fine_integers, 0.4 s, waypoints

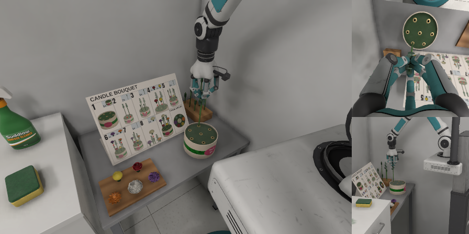R 562 16 261, 3 -7 -100, 57 82 -4, 13, tips 0 -16 146, 15 -5 146, 8 11 146, -8 11 146, -15 -5 146. Camera 20 334 628, 73 -27 -62, -33 -94 2
56223,1607,26118,9138,29515,-860,1325,0,-1607,14582,1454,-474,14558,815,1117,14596,-811,1138,14597,-1478,-491,14565

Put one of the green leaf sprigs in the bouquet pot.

56208,1597,25096,9133,29508,-856,0,0,-9,13678,-736,44,13157,-484,-683,13191,405,-755,13191,708,274,13059
